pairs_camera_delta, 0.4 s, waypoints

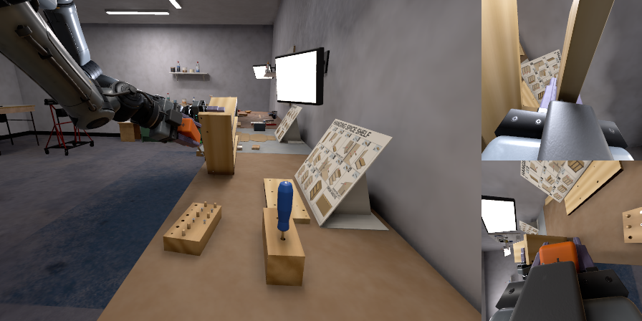R -132 -73 669, 62 27 74, -5 95 -30, 46. L -79 -203 1009, 100 2 -6, -3 -72 -69, 22. Base. Camera 1227, 2 -96 -28

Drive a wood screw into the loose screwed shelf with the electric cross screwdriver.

R: position x=+4 y=-13 z=+52 rotation rx=+17.7 ry=+0.5 rz=-0.6 grip=-10 | L: position x=+5 y=-9 z=+82 rotation rx=-16.6 ry=-0.5 rz=+1.0 grip=-22 | base forward=+0 left=+0 turn_left=+0.0
